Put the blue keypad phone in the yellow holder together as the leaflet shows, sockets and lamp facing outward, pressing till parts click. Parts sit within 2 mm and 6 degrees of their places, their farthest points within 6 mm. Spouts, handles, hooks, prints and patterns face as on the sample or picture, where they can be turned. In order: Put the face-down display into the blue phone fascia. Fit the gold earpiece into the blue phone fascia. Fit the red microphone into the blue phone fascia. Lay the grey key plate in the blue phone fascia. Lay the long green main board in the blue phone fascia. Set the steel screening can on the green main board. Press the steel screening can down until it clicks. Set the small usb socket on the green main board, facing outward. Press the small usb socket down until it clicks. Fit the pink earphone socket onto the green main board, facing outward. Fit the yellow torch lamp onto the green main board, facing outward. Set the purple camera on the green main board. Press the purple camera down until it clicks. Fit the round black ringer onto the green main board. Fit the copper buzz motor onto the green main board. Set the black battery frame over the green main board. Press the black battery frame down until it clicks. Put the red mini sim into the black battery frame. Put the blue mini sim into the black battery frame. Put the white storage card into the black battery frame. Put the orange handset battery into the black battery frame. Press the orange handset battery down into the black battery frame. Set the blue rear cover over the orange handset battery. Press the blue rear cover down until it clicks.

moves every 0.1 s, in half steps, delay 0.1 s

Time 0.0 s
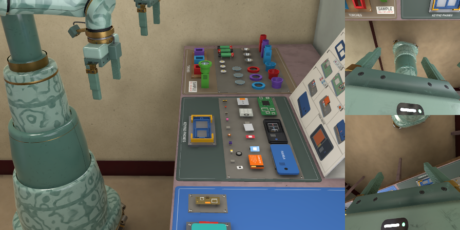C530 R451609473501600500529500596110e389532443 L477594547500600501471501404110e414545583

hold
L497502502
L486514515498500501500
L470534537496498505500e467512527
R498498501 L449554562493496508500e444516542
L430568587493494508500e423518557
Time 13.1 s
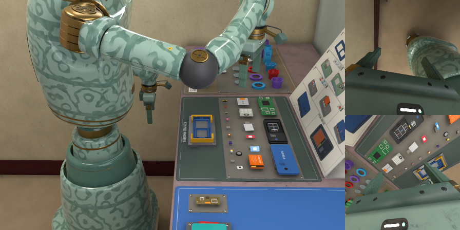C530 R551622506499600500462499407110e508589452 L465718617499600500496500400110e400633620

R504514502499454498500e499512506
R503512500500466500500e500502500
R502508499500480500500
R500504500500492500500
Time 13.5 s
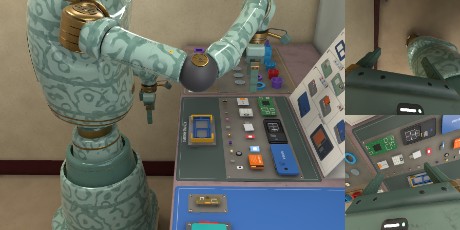C530 R552625506499600500492499400110e508591453 L466718617499600500496500400110e400633620

hold
hold
hold
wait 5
R499496506
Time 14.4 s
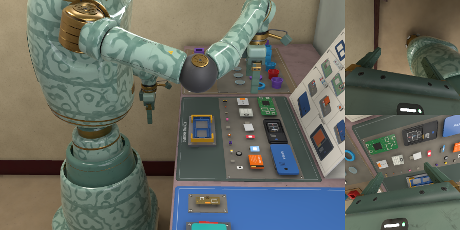C530 R552626506499600499494499400110e508591453 L465718617499600500496500400110e400633620

R498498514
R496518535502498499500
R496544555
R497562567
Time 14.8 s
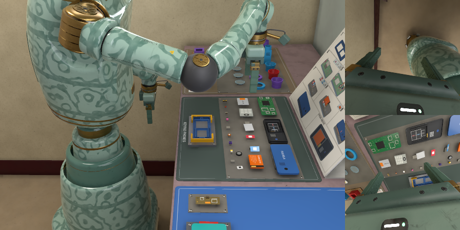C530 R552628511500600500494500400110e509592455 L465718617499600500496500400110e400633620

R497568570
R495566564
R494562556
R495556544
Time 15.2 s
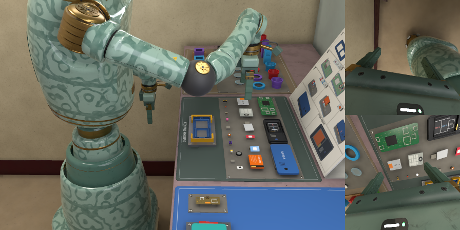C530 R552642525499600500494500400110e509601467 L466718617499600500496500400110e400633620

R497548530500500500460e486536535
R499534516502500499460
R499524506500500497460
R500512500499500498475
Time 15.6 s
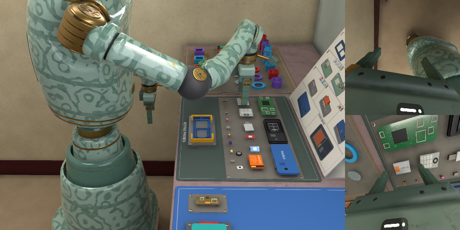C530 R551651530500600500494500400070e506609475 L466718617499600500496500400110e400633620

hold
hold
hold
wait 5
R500504500
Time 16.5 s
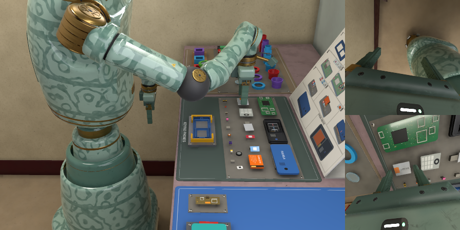C530 R551652530500600499494499400055e506609475 L465718617499600500496500400110e400633620

R500508500
R498514501
R498518501
hold
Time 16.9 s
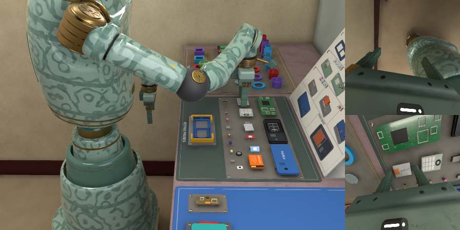C530 R551654530500600499494499400055e506610476 L465718617499600500496500400110e400633620

R500504500
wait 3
R499500498
R499502498
hold
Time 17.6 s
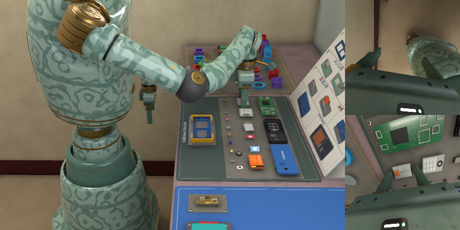C530 R551656530500600499494499400055e505611476 L465718617499600500496500400110e400633620

R500502500
hold
R498502501
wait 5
R500492500
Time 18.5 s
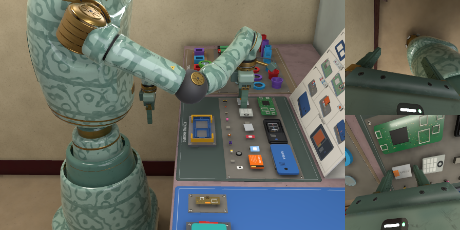C530 R551656530500600500494500400055e505611476 L465718617499600500496500400110e400633620

R500486500
R500486500
hold
hold
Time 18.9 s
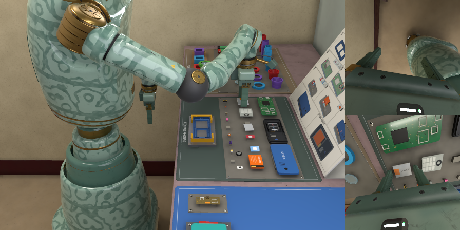C530 R551654530500600499494499400055e506610476 L465718617499600500496500400110e399633620

R500498500500500500484
hold
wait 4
R499496498
R499488498
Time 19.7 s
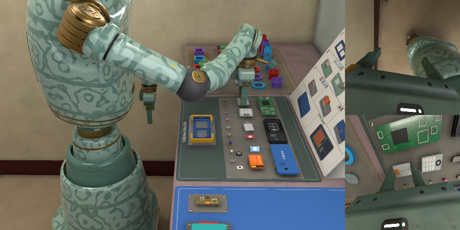C530 R551654530500600499494499400043e506610476 L465718617499600500496500400110e400633620

R494478492
R485472483
R470470463
R454472442
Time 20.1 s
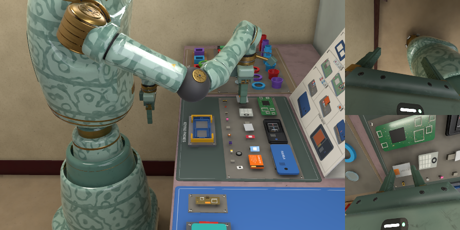C530 R549649528500600500494500400043e506608470 L466718617499600500496500400110e400633620

R440478425
R435484419
R433490415
R434494417e455498409
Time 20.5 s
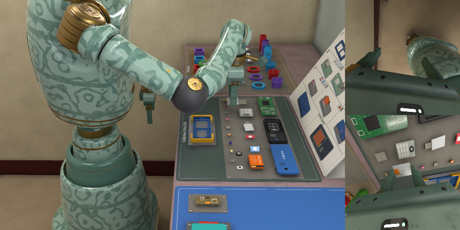C530 R538645513501600500494500400043e500607449 L465718617499600500496500400110e400633620

R432500418
R432504418
R436506420
R442508428
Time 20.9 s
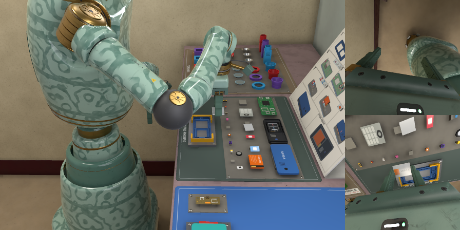C530 R525645498501600500494500400043e492607436 L465718617499600500496499400110e400633620

R452514441
R462518456
R480520473
R491520487e478518494
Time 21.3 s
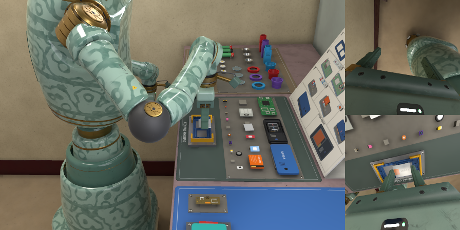C530 R515648485500600500494500400043e478607423 L465718617499600500496500400110e400633620

R498514497
hold
hold
hold
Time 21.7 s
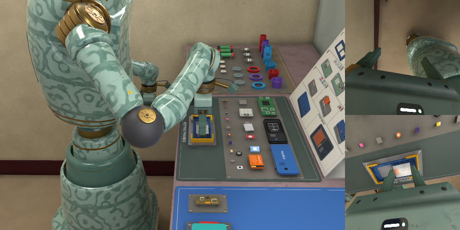C530 R514651484500600499494499400043e477609424 L465718617499600500496500400110e399633620

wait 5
R497502500
R496506498500502500500
R496508498
R499508498
R500508500
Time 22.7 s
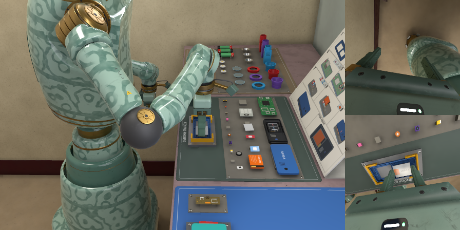C530 R514652484500600499494499400043e476609423 L465718617499600500496500400110e399633620

R500508500
R500506500
hold
hold
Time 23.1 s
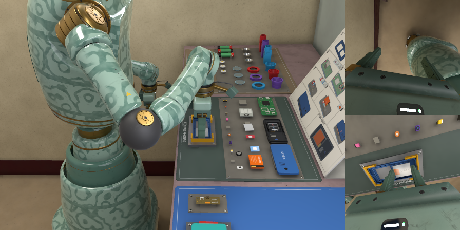C530 R514653484500600499494499400043e475610424 L465718617499600500496500400110e399633620

hold
hold
R498502501500500500510
R498502501500500500504
R499498498
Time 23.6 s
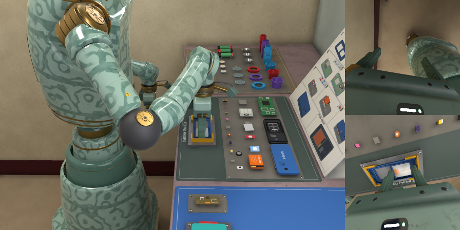C530 R514653484500600500494500400053e475610424 L465718617499600500496500400110e399633620

R499494498
R501484504500510500500
R504472512500528500500
R515466534500546500478
